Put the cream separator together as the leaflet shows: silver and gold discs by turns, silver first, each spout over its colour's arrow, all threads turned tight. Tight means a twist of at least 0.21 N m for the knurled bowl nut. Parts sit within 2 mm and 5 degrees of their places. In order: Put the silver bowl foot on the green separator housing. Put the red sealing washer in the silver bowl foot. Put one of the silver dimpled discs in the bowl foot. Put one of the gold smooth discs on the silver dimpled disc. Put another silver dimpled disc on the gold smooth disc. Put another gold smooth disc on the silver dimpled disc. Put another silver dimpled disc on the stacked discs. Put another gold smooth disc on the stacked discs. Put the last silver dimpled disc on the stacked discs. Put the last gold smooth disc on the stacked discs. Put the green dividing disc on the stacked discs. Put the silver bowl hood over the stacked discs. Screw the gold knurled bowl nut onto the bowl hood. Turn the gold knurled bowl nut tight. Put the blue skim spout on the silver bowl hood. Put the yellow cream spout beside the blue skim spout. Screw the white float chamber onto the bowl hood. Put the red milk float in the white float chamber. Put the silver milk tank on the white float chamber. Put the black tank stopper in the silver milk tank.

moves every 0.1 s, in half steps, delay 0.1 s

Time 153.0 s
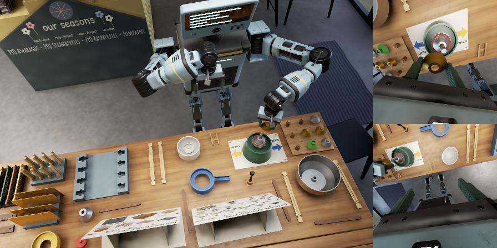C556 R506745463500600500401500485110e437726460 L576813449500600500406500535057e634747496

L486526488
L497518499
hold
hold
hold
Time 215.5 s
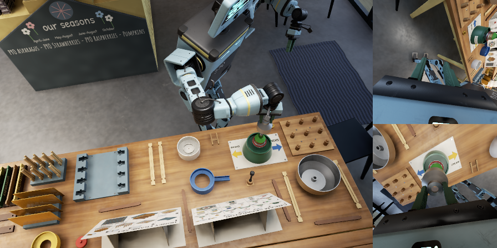C556 R574793448500600500400500510037e499742431 L635814591478583448443446438042e599768680

R498508496
R497518493
R495530489
R497536488
R497532493
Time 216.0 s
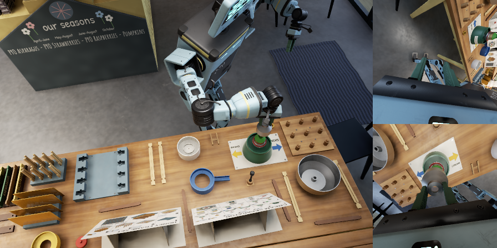C556 R574798447500600500400500510037e499744430 L636814591478583448443446438042e599768680

R498522496
R499512498
R500504500
hold
hold
R499514503
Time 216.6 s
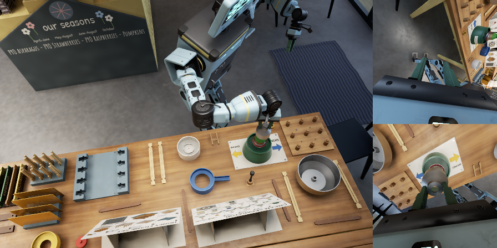C556 R574803446500600500401500510037e498746430 L636814591478583448443446438042e599768680

R498532505
R496550506
R494556507
R494552507
R495542504
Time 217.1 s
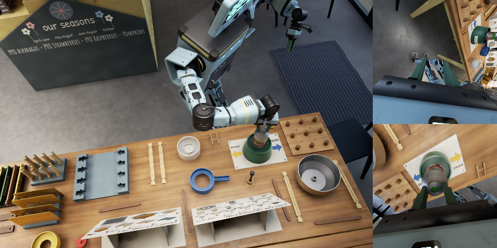C556 R573814447500600500401500510037e498751429 L636814591478583448443446438042e599768680

R499530503e504506500
R501520502
R500516500
R498518501
R500512500
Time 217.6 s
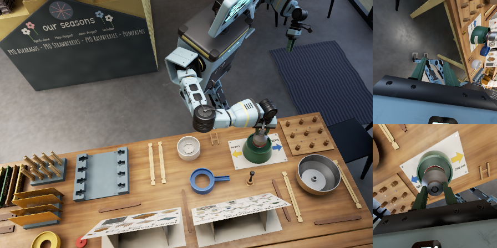C556 R573821448500600500401500510037e499754429 L636814591478583448443446438042e599768680

hold
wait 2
R500500500
R499504498
R499508498501498502500
R500510500
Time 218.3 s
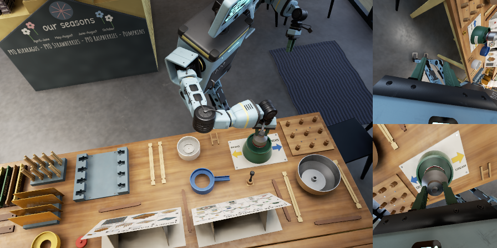C556 R573823447500600500401500510037e499755429 L636814591478583448443446438042e599768680

R501506502500500500500
R500502500
hold
hold
R500500500500500500517
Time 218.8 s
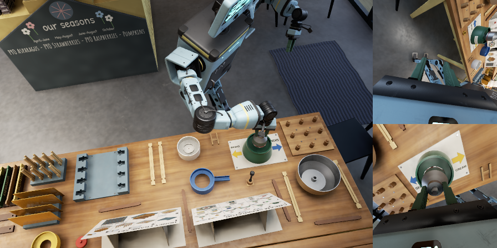C556 R573824447500600500400500510037e499756429 L636814591478583448443446438042e599768680

hold
hold
hold
R500490500
R500474500
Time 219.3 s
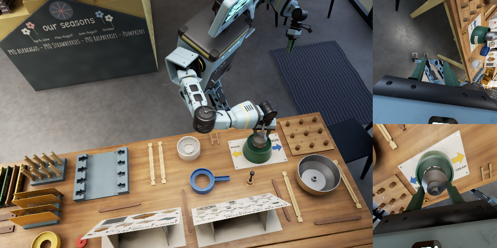C556 R573823447500600500400500510054e499755429 L636814591478583448443446438042e599768680

R505464507500498500500
R512462519500492500500
R523476534500482500500
R534506548500472500500
R541532559500466500500
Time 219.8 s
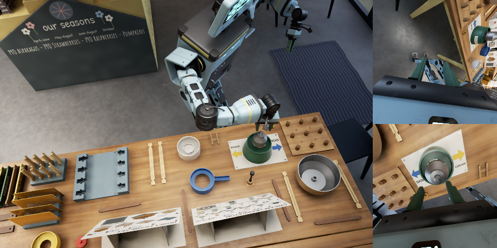C556 R577817454500600500400500497054e505753431 L636814591478583448443446438042e599768680

R546544565500464500500
R546546567500464500500e566518526
R545546568500464500500e565518531
R544546566500464500500
R544546566500464500500
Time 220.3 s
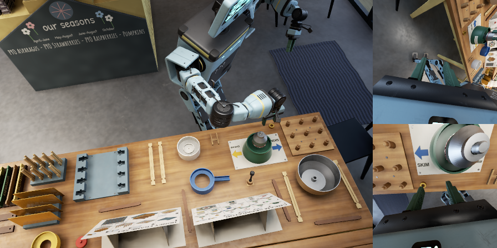C556 R588828471499600500406499467054e519757436 L636814591478583448443446438042e599768680

R544546566501462497500
R543546564501462497500
R536556554500470500500
R526568539500480500500
R513578520499490498500
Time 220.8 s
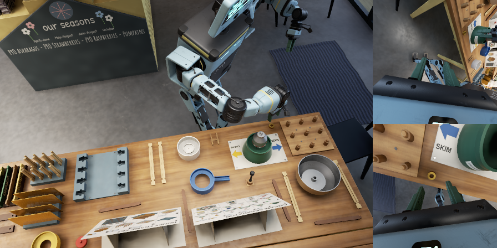C556 R599843487499600500421499439054e535766448 L636814591478583448443446438042e599768680

R505580507499496498500
R501570502
R500552500
R500530500
hold
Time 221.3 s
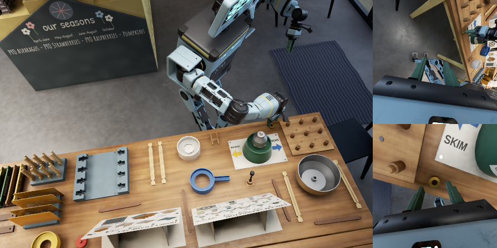C556 R600861489499600500423499436054e538778453 L636814591478583448443446438042e599768680

R500502500
hold
hold
R501512497502500499500
R503524497
R503530497
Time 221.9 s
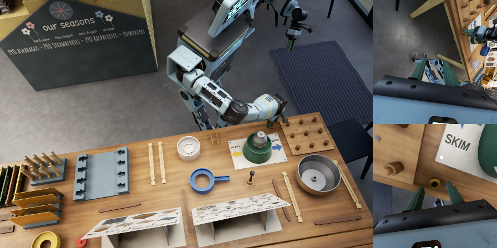C556 R600863488500600500423500436054e538779453 L636814591478583448443446438042e599768680

R502526499
R500516500
hold
hold
R501500502500500500472
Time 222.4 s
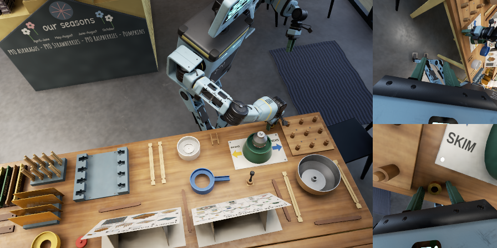C556 R600868488500600500423500436054e538782455 L636814591478583448443446438042e599768680

hold
R500500500
hold
hold
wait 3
R499484498
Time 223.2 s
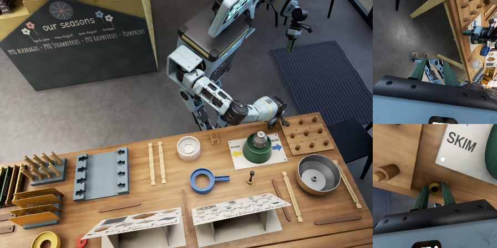C556 R600868488500600500423500436031e538782455 L636814591478583448443446438042e599768680

R498466496
R492442486
R483426475e479448466
R473418462e467442458
R466420452e456446454
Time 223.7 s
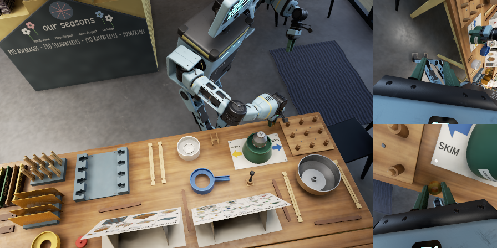C556 R597852483501600500423501436031e533772447 L636814591478582448443446438042e599768680

R464420446
R464420448
R464418448
R463420449
R464420446
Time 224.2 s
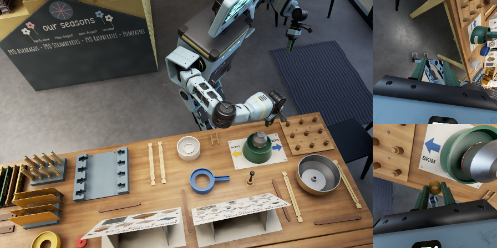C556 R587830469501600500423501436031e518759436 L636814591478582448443446438042e599768680

R464420446
R464422446
R461430445e443462483
R457458440
R456488438
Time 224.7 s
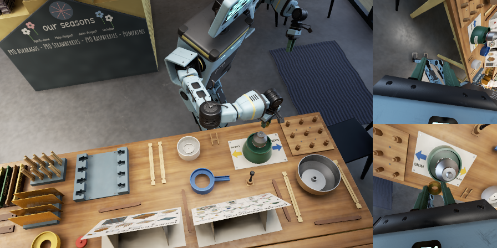C556 R576811453501600500423501436031e503750430 L636814591478582448443446438042e599768680

R471514458
R488524481
R498518494
hold
hold
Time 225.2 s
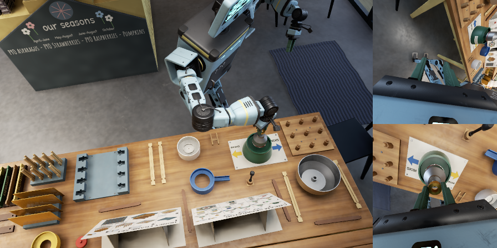C556 R572814447500600500423500436031e498752429 L636814591478583448444446438042e599768680

hold
R500504500
R501508502497500499500
R501510502
R501510502498500501500
R501512502
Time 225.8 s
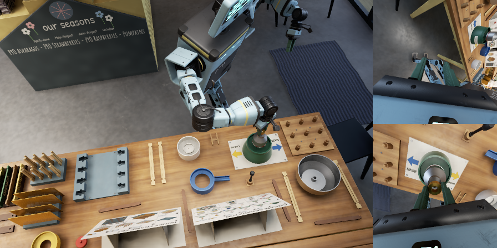C556 R573816447501600499423500436031e498752429 L636814591478583448443446438042e599768680

R500512500
R500510500
R498510501
R498510501
R500508500
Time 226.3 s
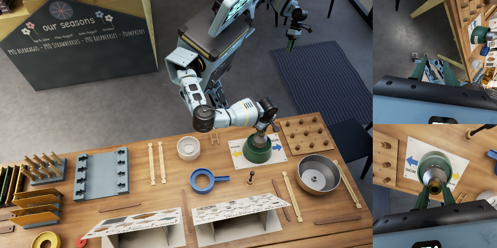C556 R572819448500600499423499436031e498754429 L636814591478583448443446438042e599768680

R500506500
R500500500
hold
hold
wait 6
R498500501500504500500
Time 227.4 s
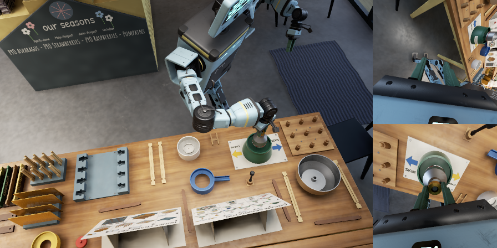C556 R573819448500600499423500436031e499754429 L636814591478583448443446438042e599768680

R498500501500538500500
R500500500500580500500
R500500500500604500500
R500500500500610500500e503494501
R498500501499610498500
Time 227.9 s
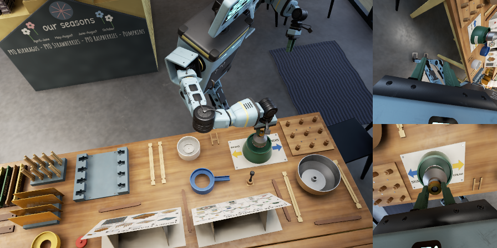C556 R573819448500600499400500492031e499754429 L636814591478583448443446438042e599768680

R498500501499610498500
R499500498500610500500e500496500
R499500498500612500500
R500500500499612498500
R500500500499610498500e498494501
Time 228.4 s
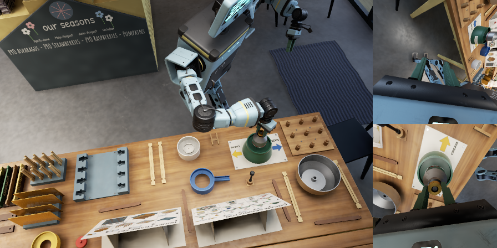C556 R572820448500600498451501587031e499753429 L636814591478583448443446438042e599768680

R500500500501610497500
R500500500499610498500
R500500500499610498500e500494500
R500500500499610498500
R500500500499610498500
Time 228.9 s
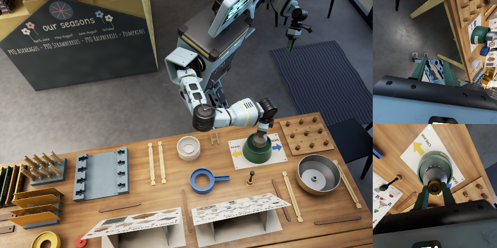C556 R572820448500600499541501591031e499752429 L636814591478583448443446438042e599768680

R500500500499610498500e503496501
R500500500499610498500
R498500501500610500500
R498500501500610500500e501492502
R500500500500612500500
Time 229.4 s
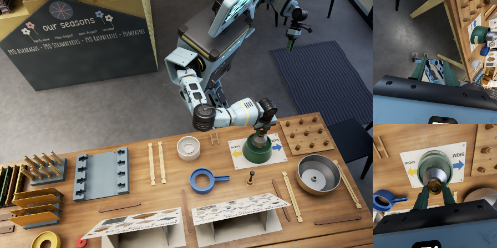C556 R572820448500600498599500511031e499752429 L636814591478583448443446438042e599768680

R500500500500610500500
R500500500499608498500e500494500
R498500501499576498500
R500500500500536500500
R500500500500516500500
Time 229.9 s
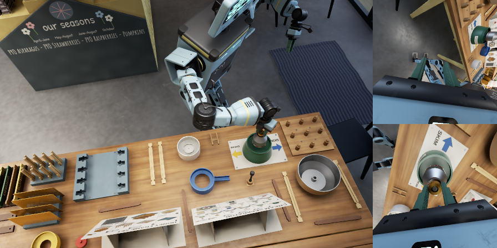C556 R572820448500600498572499431031e499750429 L636814591478583448443446438042e599768680

R500500500500510500500
R500500500500508500500
R500500500500510500500
R500500500500510500500
R500500500500510500500
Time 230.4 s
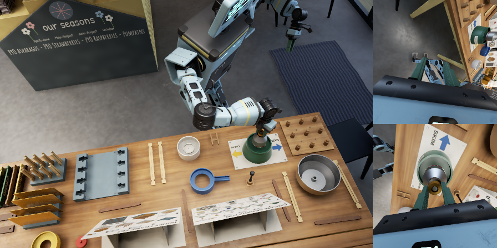C556 R572820448500600498566499425031e499750429 L636814591478583448443446438042e599768680

R500500500499510498500
R500500500499510498500
R500500500500510500500
R500500500500510500500
R500500500500510500500
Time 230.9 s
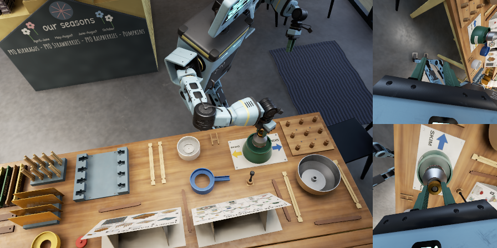C556 R572820448500600498559499419031e499750429 L636814591478583448443446438042e599768680

R500500500500510500500
R500500500500510500500
R500500500500510500500e498492501
R500500500499510498500e501488502
R500500500500510500500
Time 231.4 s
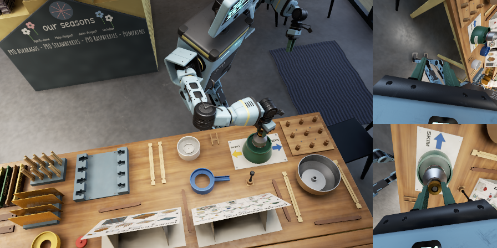C556 R572820448500600498550499413031e499749430 L636814591478583448443446438042e599768680

R501502508502506499500e507476506
R506508528505500502500e529430522
R505510531506502504500e549394542
R495506504502512504500e547378558
R491498480499516498500e531400556 Le498500501
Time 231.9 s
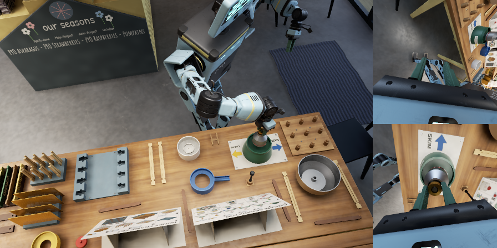C556 R574820450500600499546500411032e505735435 L635815591478583448444446438042e599768679

R490494478497512499500e514446533
Re501486508
hold
hold
hold
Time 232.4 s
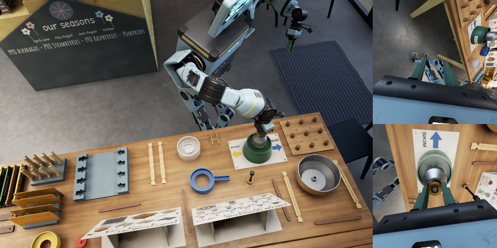C556 R572820448500600499540499408031e509722442 L636814591478583448443446438042e599768680

R500500500
hold
hold
hold
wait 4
R500500500500500500510
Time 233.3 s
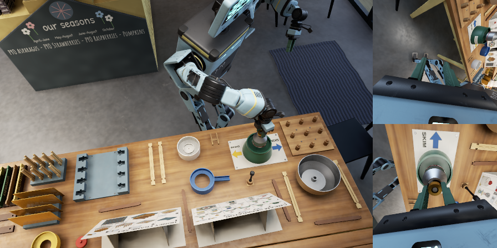C556 R572820448500600499540499408031e509722442 L636814591478583448443446438042e599768680

hold
hold
hold
R500500500500492500500
R501498502500452500500e479536472
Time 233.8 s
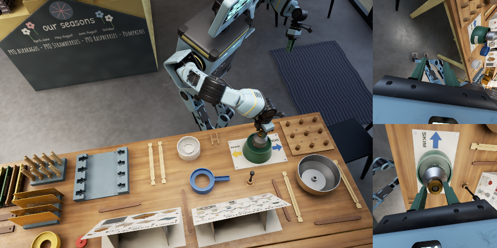C556 R572820448500600499540499409041e509722442 L636814591478583448443446438042e599768680

R501498502501412502500e462576451 Le498502501
R499500498501394502500e466578456
R500498496500390500500
R500502500498390501500
R501498502498388501500
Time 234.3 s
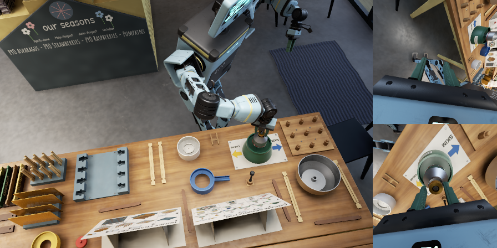C556 R572820447500600499598499481041e502737433 L636814591478583448443446438042e599768680

R501500502501388502500
R500502500501390502500
R499500498500390500500
R500500500500390500500e497508497
R501500502499390503500
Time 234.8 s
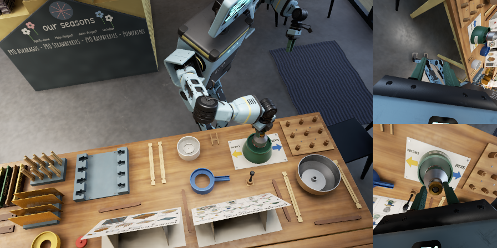C556 R572820447500600499566501575041e501741431 L636814591478583448443446438042e599768680

R501500502499388503500
R500502500501388502500
R499500498500390500500e497508497
R500500500500390500500
R500500500501390502500
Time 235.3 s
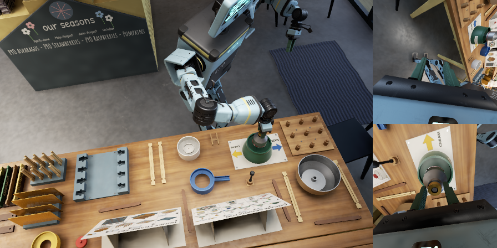C556 R572820447500600499468501595041e500744431 L636814591478583448443446438042e599768680

R500500500499390503500e499508498
R500500500498390501500
R500500500501388502500e497504499
R500500500501388502500
R500500500501388502500
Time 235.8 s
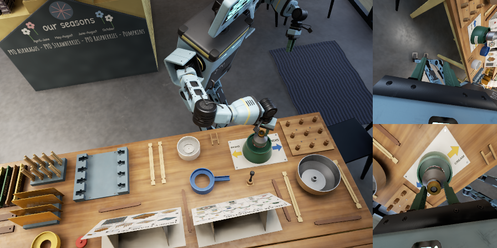C556 R572820448500600499402501520041e500746430 L636814591478582448443446438042e599768680

R500502500501390502500e499506498
R502500499500390500500
R500500500498390501500
R500498500499390503500
R500500500499390503500e500502500
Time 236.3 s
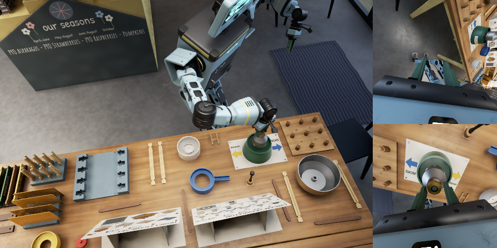C556 R572820447500600499434499425041e499748430 L636814591478583448443446438042e599768680

R500500500501390502500
R501500502501396502500
R500502500500436500500
R500500500500476500500
R500500500500496500500
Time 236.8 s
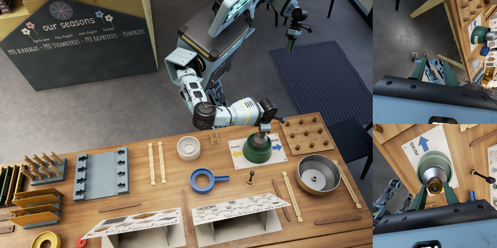C556 R572820447500600499498499400041e499749429 L636814591478583448443446438042e599768680

R500500500500502500485
hold
R500500500500500500500
hold
R500500500500508500500
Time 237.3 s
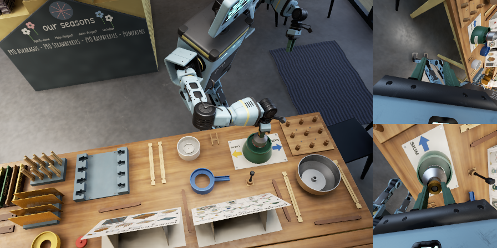C556 R572820447500600499498499400031e499749429 L636814591478583448443446438042e599768680

R500500500500546500500e501488502
R500500500499588498500
R500500500499608498500
R500500500499610498500
R500500500499610498500e503490503
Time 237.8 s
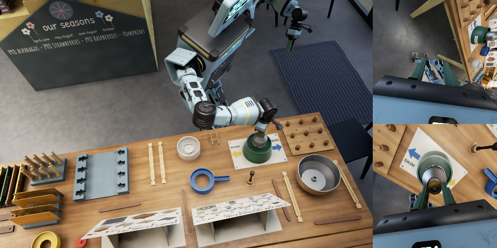C556 R572820448500600499437499422031e499748430 L636814591478583448443446438042e599768680

R500500500500610500500
R500500500500612500500
R499500498499612498500e501490502
R497500499499610498500
R497500499501610497500
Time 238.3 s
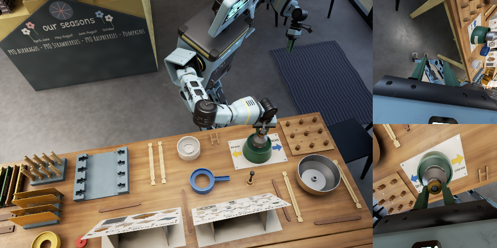C556 R573820448500600498401500515031e500746430 L636814591478583448444446438042e599768680

R497500499501612497500
R499500498499612498500e503488503
R497500499500610500500
R497500499499610498500
R498500501499612498500e502486504
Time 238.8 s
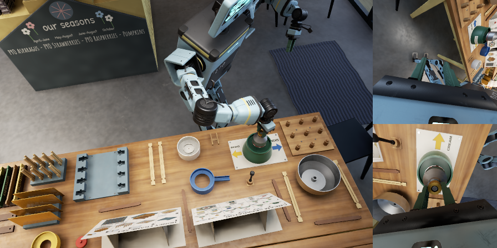C556 R573820448500600499472501596031e500744431 L636814591478583448444446438042e599768680

R498500501500612500500
R498500501500612500500
R498500501499610498500
R498500501499610498500e504486505
R498500501500612500500
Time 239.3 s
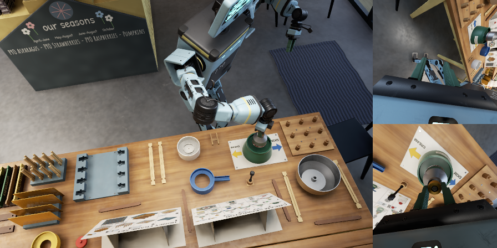C556 R573820448501600499562501579031e501742431 L636814591478583448443446438042e599768680

R498500501500612500500
R500500500500610500500
R500500500500610500500e507486506
R500500500500612500500
R500500500500612500500e505482507
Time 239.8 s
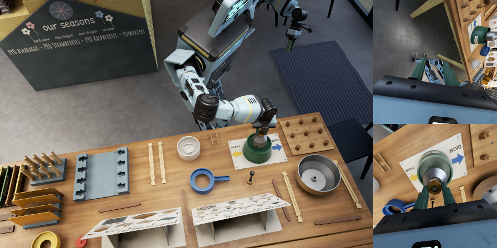C556 R572820448500600499597499476031e502738433 L636814591478583448443446438042e599768680

R500500500499606498500
R500500500499586498500
R500500500499568498500
R500500500500558500500e504490505
R500500500500550500500e512460519
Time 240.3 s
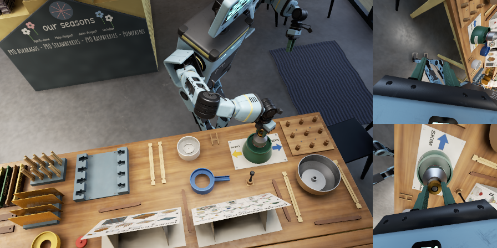C556 R572820448500600499557499418031e503736434 L636814591478583448443446438042e599768680

R499500498500532500500e515460520
hold
hold
hold
R500500500500500500510
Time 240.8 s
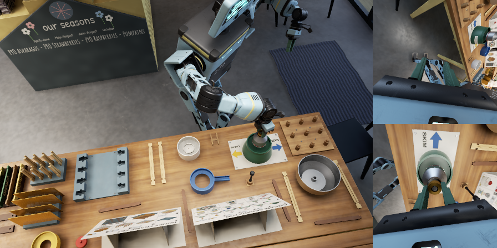C556 R572820447500600499540499408031e505730436 L636814591478583448443446438042e599768680

hold
hold
hold
R500500500500492500500
R500500500500454500500
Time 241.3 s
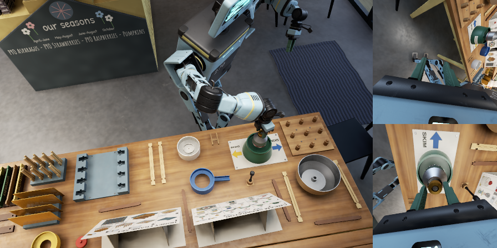C556 R572820448500600499542499409041e505730436 L636814591478583448443446438042e599768680

R500500500500412500500e489530485
R500500500500392500500
R500500500498390501500
R500500500499390503500
R500500500499390503500
